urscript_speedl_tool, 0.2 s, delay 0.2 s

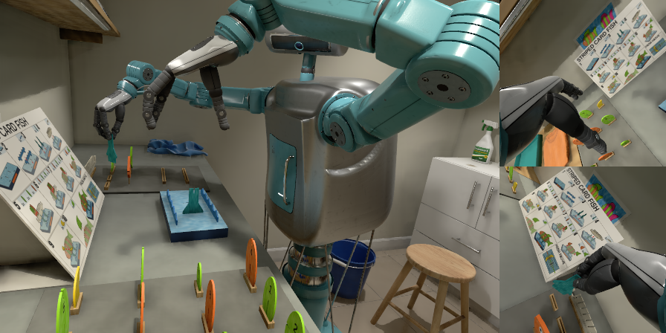R -406 212 943, -4 100 -4, -64 -6 -77, 0, tips 15 38 124, 24 53 126, 7 53 126. L -92 81 516, 0 100 0, 96 0 29, 96, tips 15 12 123, 21 -106 124, 4 -106 125. Base. Camera 399, 3 28 96, 100 -9 0

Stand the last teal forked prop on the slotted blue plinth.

speedl(in_tool([0.152, 0.002, 0.003, -0.01, 0.05, -0.70]), a=5) # right
rq_move(255) # right
set_thumb([0.000, 0.000, 0.000]) # right
set_index([0.000, 0.000, 0.000]) # right
set_middle([0.000, 0.000, 0.000]) # right
speedl(in_tool([0.000, 0.000, 0.000, 0.00, 0.00, 0.00]), a=5) # left
rq_move(0) # left
set_thumb([0.000, 0.000, 0.000]) # left
set_index([0.000, 0.000, 0.000]) # left
set_middle([0.000, 0.000, 0.000]) # left
set_base([0.000, 0.000, 0.00])
